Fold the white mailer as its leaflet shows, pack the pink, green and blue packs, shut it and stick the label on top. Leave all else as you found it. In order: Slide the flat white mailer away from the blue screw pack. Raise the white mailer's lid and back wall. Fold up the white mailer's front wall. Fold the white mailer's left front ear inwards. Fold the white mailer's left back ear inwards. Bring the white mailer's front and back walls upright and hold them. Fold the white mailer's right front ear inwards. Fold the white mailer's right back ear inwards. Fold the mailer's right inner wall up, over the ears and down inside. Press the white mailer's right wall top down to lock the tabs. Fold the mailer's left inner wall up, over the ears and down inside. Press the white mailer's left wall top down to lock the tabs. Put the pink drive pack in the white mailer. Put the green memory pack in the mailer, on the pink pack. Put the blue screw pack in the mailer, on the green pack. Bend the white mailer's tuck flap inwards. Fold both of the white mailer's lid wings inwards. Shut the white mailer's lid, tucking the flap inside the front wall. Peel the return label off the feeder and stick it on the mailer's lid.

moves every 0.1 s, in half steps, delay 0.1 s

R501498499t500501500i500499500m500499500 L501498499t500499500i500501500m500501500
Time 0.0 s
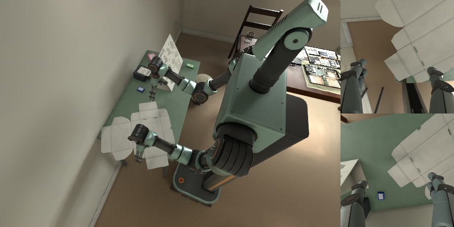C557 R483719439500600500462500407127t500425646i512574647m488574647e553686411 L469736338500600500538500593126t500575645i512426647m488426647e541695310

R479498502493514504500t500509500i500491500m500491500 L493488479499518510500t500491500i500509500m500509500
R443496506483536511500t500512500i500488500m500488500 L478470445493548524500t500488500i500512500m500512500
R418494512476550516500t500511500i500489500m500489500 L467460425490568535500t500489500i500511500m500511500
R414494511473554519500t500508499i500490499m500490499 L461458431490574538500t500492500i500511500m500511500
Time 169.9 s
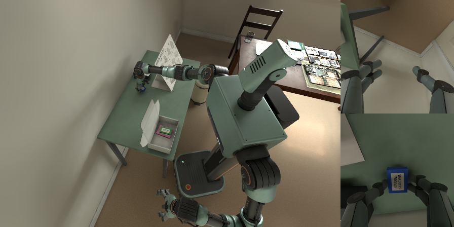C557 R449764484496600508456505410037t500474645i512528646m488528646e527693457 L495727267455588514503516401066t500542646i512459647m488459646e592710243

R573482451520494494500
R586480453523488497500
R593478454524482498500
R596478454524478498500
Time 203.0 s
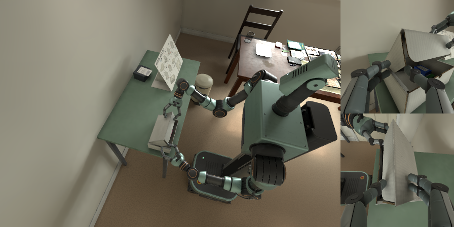C557 R507735397471578444405483525046t500469646i512531646m488531647e593726410 L501750347430504571571499570029t500524646i512478646m488478647e618731285

Rt500500499 L518468414
R506508500503502506500 L499464424
R521520498506508520500 L495478462
R534530497507512530500
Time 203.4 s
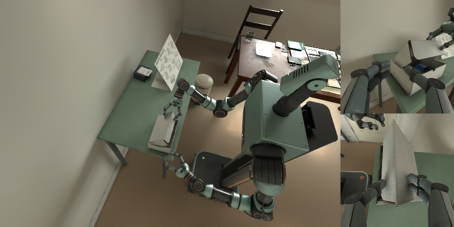C557 R508736396470578445405481525047t500468645i512531646m488531647e594726410 L506745330430504571571499570029t500524646i512478646m488478647e620725262

R534530497507508532500 L503496503
R527528498509504531500
R520530497509502528500m500496499
R517530497510502527500
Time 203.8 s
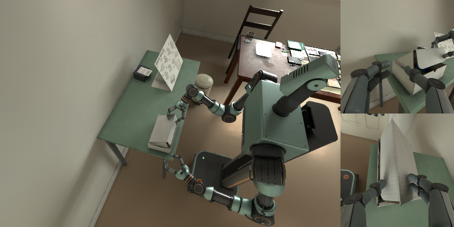C557 R513741395451572451413460528048t500468645i512531646m488534647e611732403 L506744329430503571571500570029t500524646i512478646m488478647e620724260

R516526498509502525500t500500501m500495499
R514522500506500517500
R511512500499500496500m500495499
R508508500493500479500m500496499
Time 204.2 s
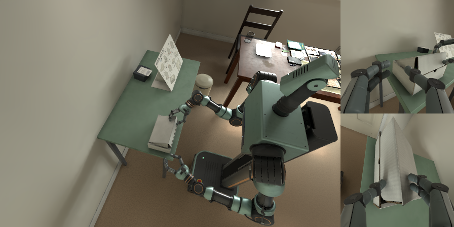C557 R515746395439566455421444526049t500467646i512531646m488536647e622733398 L506744328430503571571499570029t500524646i512478646m488478647e620724260

R506506500490500470500t500504499i500497499
R508508500488500466500t500507498i500495499m500491499
R508512500487502462500t500507498i500494499
R507518501486502458500t500503499i500496500m500490500
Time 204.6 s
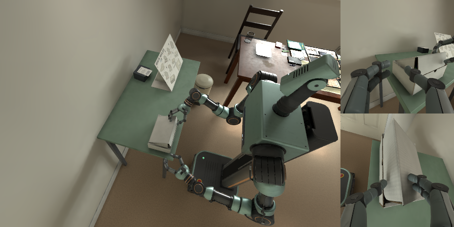C557 R516745394450572451413459528048t500471645i512530646m488541646e615733401 L506744329430503571571500570029t500524646i512478646m488478647e620724260

R507524501487500453500t500495501i500502501m500489501
R507532501487500453500m500485501
R509542503490500462500t500495501i500502500m500480501
R511552503491500472500i500502500m500475501
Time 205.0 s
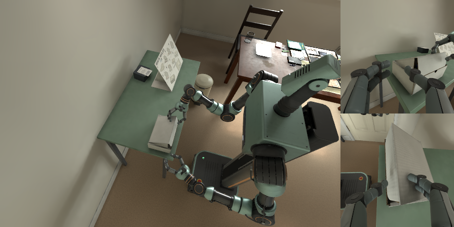C557 R516744394467577445406482531052t500470645i512531647m488548645e605730406 L506743328430503571571500570029t500524646i512478646m488478647e620724260

R513560501494502475500i500501500m500471501
R513564501493502473500m500467500
R513568501i500499500m500463499
R513570501m500459498
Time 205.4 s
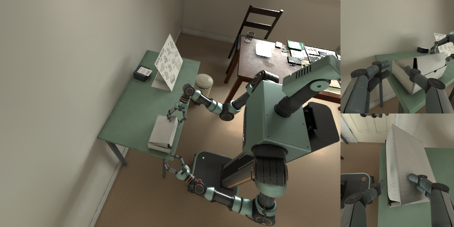C557 R516744394468577444406484531056t500468645i512532647m488550645e604730407 L507743328430503571571500570029t500524646i512478646m488478647e620724260

Rm500456497
Rm500452495
R514566500m500449494
Ri500498499m500448493
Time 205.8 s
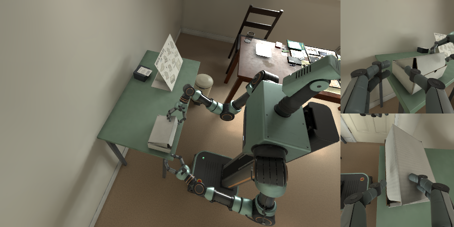C557 R516744394467576445407481531056t500468645i512532647m488550646e605730407 L507743328430503571571500570029t500524646i512478646m488478647e620724260

hold
Rm500449492
Rm500449491 L492502503
Ri500501501m500448491 L489504506
Rm500448490 L487504507
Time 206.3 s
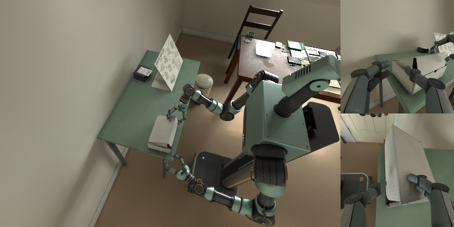C557 R516744394466576445407481531055t500468645i512530646m488549646e605730407 L507743328430503571571500570029t500524646i512478646m488478647e619724260

hold
Rm500447489 L494504503
hold
Rm500447488
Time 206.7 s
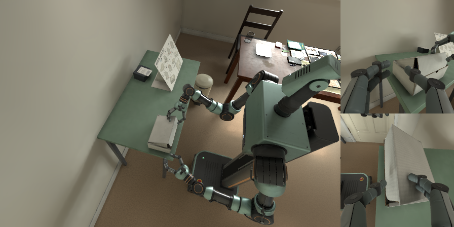C557 R515744394466576445407481531055t500468645i512531647m488548646e605730407 L506744329430503571571500570029t500524646i512478646m488478647e619724261

hold
Rm500447487
Rm500447487
Rm500447487
hold
hold
Rm500447486
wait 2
Rm500447486
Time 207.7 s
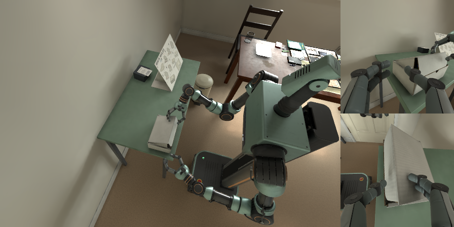C557 R515744394467576445407481531054t500468645i512531647m488546645e604730407 L506744328430503571571500570029t500524646i512478646m488478647e619724261

hold
hold
hold
hold
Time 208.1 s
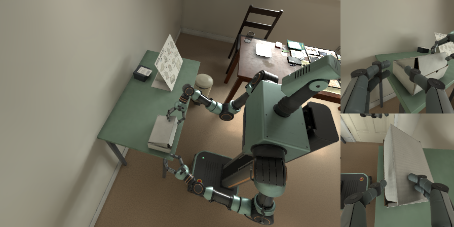C557 R515744394467576445407481531053t500468645i512531647m488545645e604730407 L506744328430503571571500570029t500524646i512478646m488478647e619724261

hold
R518560498 L519504527496510496500
R513552501 L540510548490518493500
R509544503 L549512556489522492500
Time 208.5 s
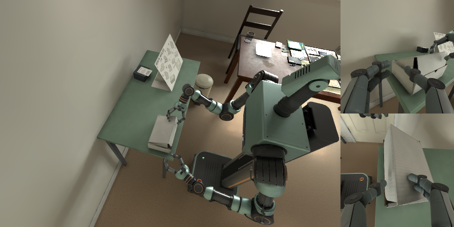C557 R515744394467577445407482531053t500468645i512531647m488544645e604730407 L507744330432504573573500568029t500524646i512478646m488478647e620725262

R507538501m500452488 L550510558489522492500
R507532501 L546510559490520493500
R507526501m500459489 L540512565491518494500
R501518504m500467491 L525514572494514494500
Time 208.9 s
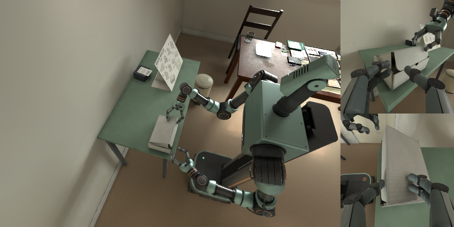C557 R513743395472578444406488531051t500462646i512531647m488528643e600729408 L518747342444514581582500557029t500524646i512478646m488478647e625726270

R499514504t500510499m500469492 L508516572497508497500
R503514503t500513499m500471493 L499514558
R507514501t500516498m500475493 L499508541
R508516500499502490500t500519498m500477494 L500504520
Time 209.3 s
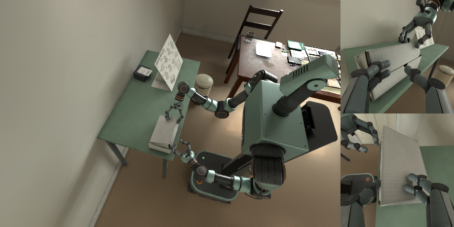C557 R511742396475578443405492531053t500457646i512531647m488522644e596727409 L521750357449517584586500551029t500524646i512478646m488478647e627728288

Rt500520497m500479494
Rt500522497m500480495
Rt500523496m500481495
Rt500524496m500482496
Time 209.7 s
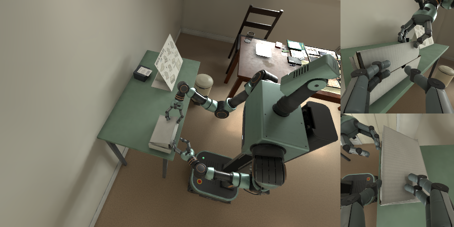C557 R512742396476579443405493531052t500459646i512531647m488523645e596727409 L521751359450517585586500551029t500524646i512478646m488478647e627728291

Rt500525495m500483496
Rt500526494m500484497
Rt500526494m500485497 L501502499
Rt500527493m500486497
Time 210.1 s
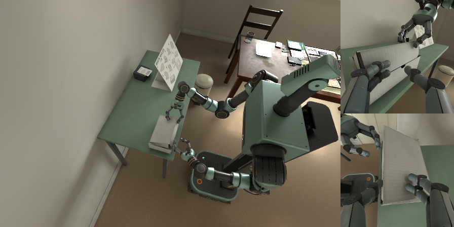C557 R512742395476579443405493531050t500462647i512531647m488525646e596727409 L521750359450517585586500551029t500524646i512478646m488478647e627728291

Rt500527492m500486497
Rm500486498 L497500500
Rt500526492m500486498
Rt500526492m500486498
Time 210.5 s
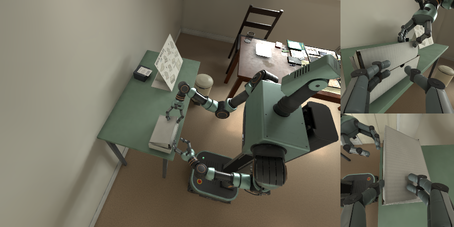C557 R513742395476579443405493531048t500465646i512531647m488528646e596727409 L522750359450517585586500551029t500524646i512478646m488478647e627728291

Rm500486498
Rm500485498
hold
Rt500517494m500480497
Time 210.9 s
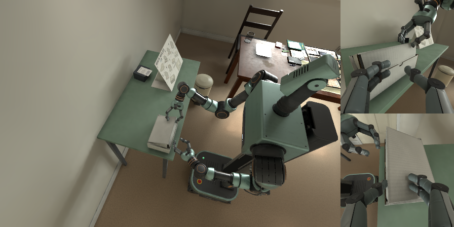C557 R512743395476579443405494531043t500474644i512531647m488535647e596727409 L521751359450517585586500551029t500524646i512478646m488478647e627728291

Rt500515495m500479496
R507506501497498494500t500513495m500478495 L500498494
R513500501497490494500t500512496m500477495 L500496486
R516502501497490494500t500510497m500476495 L498492473
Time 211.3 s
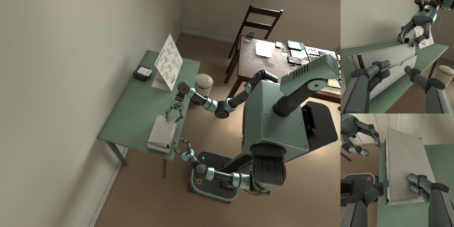C557 R512743395477579443405494530041t500475644i512531647m488535648e596727409 L521750359450517585586500551029t500524646i512478646m488478647e627728290

R514512500t500507498m500479495 L500488463
R513518498499498496500t500502499 L500486458
R513520498t500495501m500495498 L498486456
R510520499t500487504m500501500 L498484456500500500500
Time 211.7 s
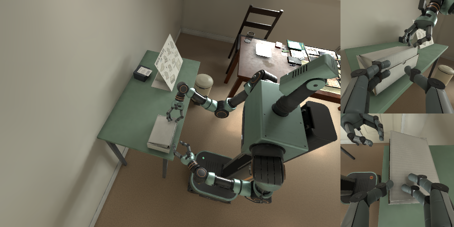C557 R514744395481579441403496525023t500483641i512531647m488515643e597727410 L521748352450517585586500551029t500524646i512478646m488478647e626727280

R508520500t500487504m500505502 L500486458
R508520500t500490502m500508502 L497486458
R506520500t500495501m500511503 L497486458
R503518500m500513503 L498486456
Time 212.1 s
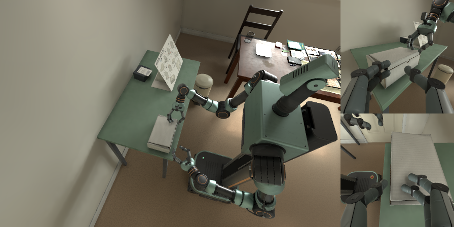C557 R516748395482579441403497525037t500470645i512531647m488517644e599728409 L520745342450518585586500551029t500524646i512478646m488478647e623725265

R503516500m500513503 L498486456
R503514500m500512502 L498490467
R501512501m500511502 L500494486
R501510501m500510502
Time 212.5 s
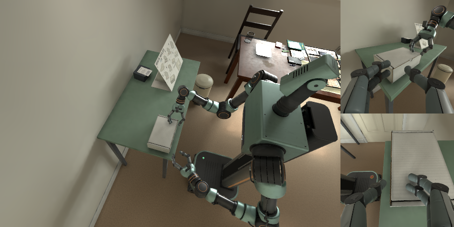C557 R517752395482579441403496525045t500468646i512531647m488527646e600729409 L519743333450518585586500551029t500524646i512478646m488478647e619719250

hold
Rm500509502
hold
Rm500509502
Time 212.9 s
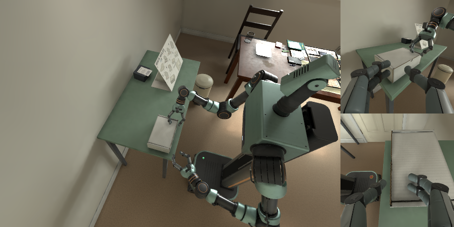C557 R517752395481578441403496525046t500468646i512531647m488529646e601729409 L519743333450517585586500551029t500524646i512478646m488478647e619718249

hold
Rm500510502
L501498501
hold
Rm500511502
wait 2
R500498503t500494500i500505500m500518501 L460494506490494510500t500495500i500504500m500505500
R500488503m500519501 L421490509483488520500
R506476506501500504500m500515500 L402488511480484523500t500494500i500504500m500505500
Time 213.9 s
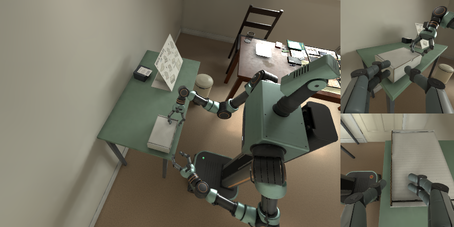C557 R517752395482579441403496525050t500467646i512532647m488534647e601729409 L517742333448518583585503552028t500523646i512478646m488478647e618720251

R513466510501500510500m500498500 L407490509479484521500t500499500i500500501m500501500
R527464515504500516500m500491499 L407488509479484524500t500494498i500504499m500504499
R534466520506500520500m500490499 L408486508479484524500t500499500i500503500m500502500
R534474522506500523500 L407488509479484524500t500495499i500503499m500503499
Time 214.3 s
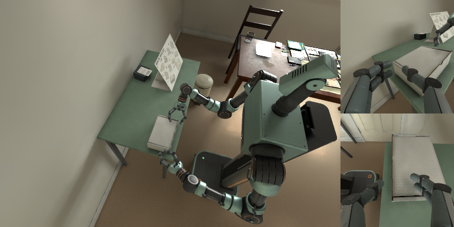C557 R519746397476578443404489525060t500462646i512536647m488543647e604730411 L495740335436520574577526559019t500518645i512481647m488483646e607728263

R533476524504500524500m500497500 L407490509478484523500t500492497i500506498m500506498
R534478522506500525500 L405490508478484523500t500501500i500500501m500499500
R533478521506500523500 L405488508479484524500t500504501i500499501m500498501
R521486513503500514500 L408488508479484524500
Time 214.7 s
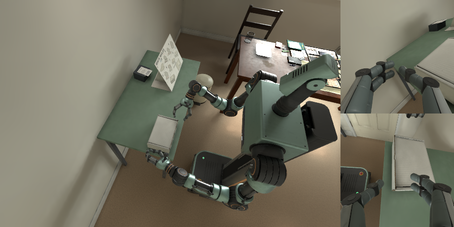C557 R526741402463576446407472524058t500462646i512536647m488537647e617732417 L474738337425519563563548561008t500512643i512486645m488487645e594732276

L415490509479486521500
R501498499 L448494505487492513500
L480498500
L501498499500498500500
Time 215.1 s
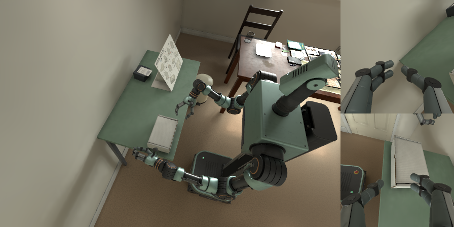C557 R528739404458574447409466524057t500462646i512536647m488537647e622732421 L457736339417515554550564559016t500517645i512484647m488484646e582732286

hold
L504498499
hold
hold
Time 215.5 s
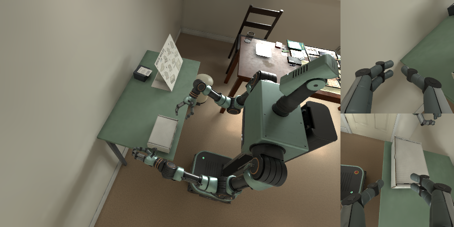C557 R528739403458574447409466524057t500462646i512536647m488537647e622732421 L457736338417515553549564559016t500517645i512484647m488484646e582732286

R500500500
L503498497
R501500499 L503498497
hold
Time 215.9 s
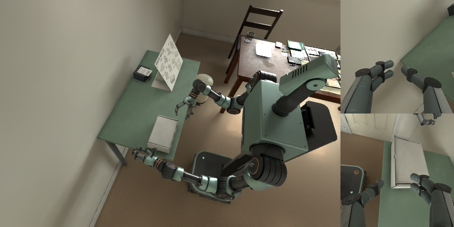C557 R528739404458574447409466524057t500462646i512536647m488537647e622732421 L457736338417515553549564559016t500517645i512484647m488484646e582732286

hold
hold
B502498498
B506492493
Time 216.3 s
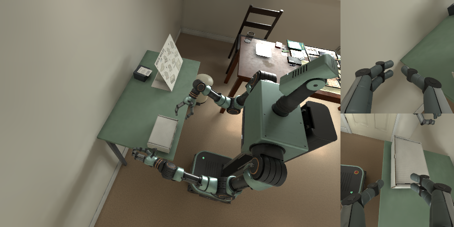C557 R528740403458574447409466524057t500462646i512536647m488537647e622732421 L457736338417515553549564559016t500517645i512484647m488484646e582732286

B513482485
B519472476
B524464469
B528456463
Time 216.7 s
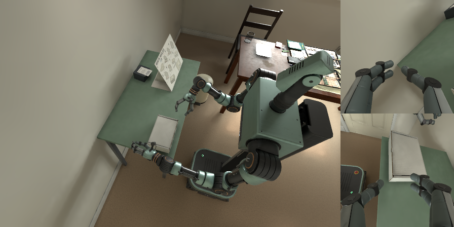C557 R528739414456574450410465528057t500462646i512536647m488537647e622732429 L454736352419514557552564557016t500517645i512484647m488484646e577732296

B532450457
B534447454
B536444452
B536443451
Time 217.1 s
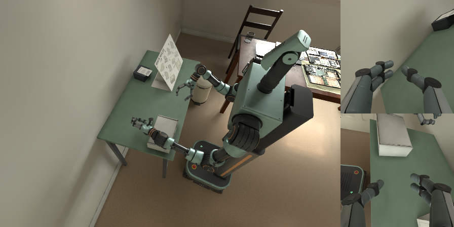C557 R530740450450574455414466538057t500462646i512536647m488537647e626732452 L449736397427515566558564550016t500517645i512484647m488484646e565732325

B535445452
B534447454
B531452458
B527458464
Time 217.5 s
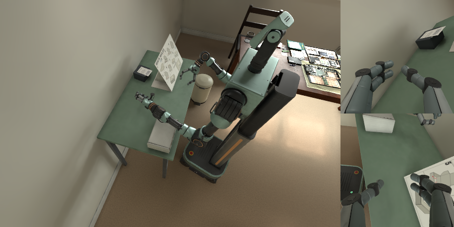C557 R539740491444574462421466550057t500462646i512536647m488537647e634732479 L451737450437515576565564542016t500517645i512484647m488484646e555732362

B522467471
B518474477
B511484485
B505493493
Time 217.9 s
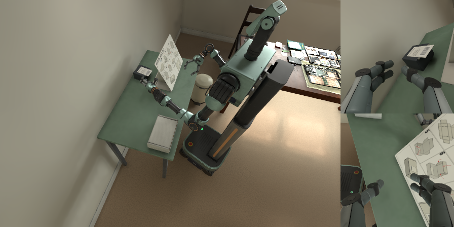C557 R548740517441574467426466557057t500462646i512536647m488537647e641732495 L457736484444515581568564535016t500517645i512484647m488484646e552732386

hold
hold
hold
hold
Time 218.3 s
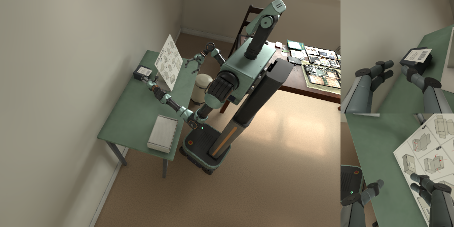C557 R549739518440574469426466558057t500462646i512536647m488537647e642732497 L457736487445515582569564535016t500517645i512484647m488484646e552732389

hold
hold
hold
hold
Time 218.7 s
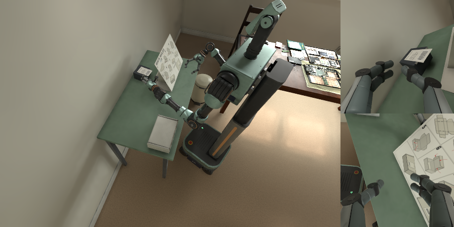C557 R548740519441574468426466558057t500462646i512536647m488537647e642732497 L457736488445515582569564535016t500517645i512484647m488484646e551732389

Rt500505500i500495500m500495500 L504516504506500503500
L507534513510502507500
Rt500505500i500495500m500495500 L509542514510502507500
Rt500505500i500494500m500495500 L509538514510500507500
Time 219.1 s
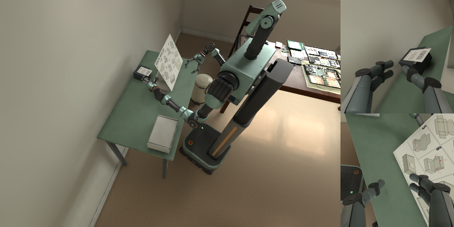C557 R549740519441574469426466558051t500465646i512533647m488534647e642732497 L458740489445510583568564537016t500517645i512484647m488484646e552733391

Rt500505500i500494500m500495500 L509536511510500507500
R501498499t500505500i500494500m500495500 L509538511510500507500
Rt500506500i500494500m500495500 L509538511510500507500
Rt500506500i500494500m500495500 L509542514511502508500
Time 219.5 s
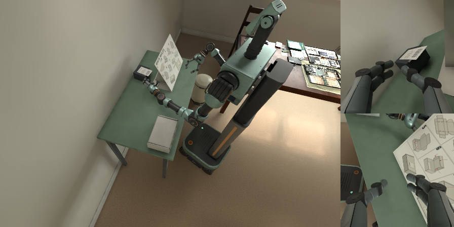C557 R549740519441574468426466558040t500471646i512527647m488528647e642732497 L459749492445502584565564541016t500517645i512484647m488484646e553733394

Rt500506500i500494500m500495500 L506536511511500508500
Rt500506500i500494500m500495500 L506528508509500506500
Rt500506500i500494500m500495500 L504518504504500504500
Rt500506500i500494500m500495500
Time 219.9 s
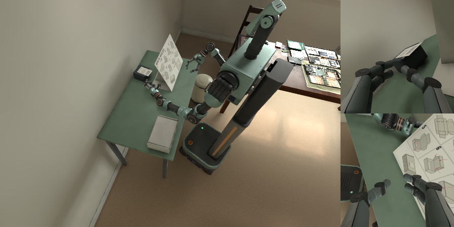C557 R548740519441574468426466558026t500478646i512520647m488523647e642732497 L461757494446493584562564546016t500517645i512484647m488484646e551732399

Rt500506500i500494500m500495500
Rt500505500i500494500m500495500
Rt500505500i500494500m500495500 L501498499
Rt500505500i500494500m500495500
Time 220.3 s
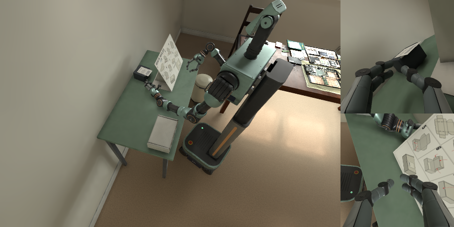C557 R548740519441574468426466558013t500485646i512513647m488517647e642732497 L461758495446492584561564546016t500517645i512484647m488484646e550731400

Rt500505500i500494500m500495500
R503498497t500505500i500494500m500495500 L504496499
Rt500505500m500495500
Rm500494500
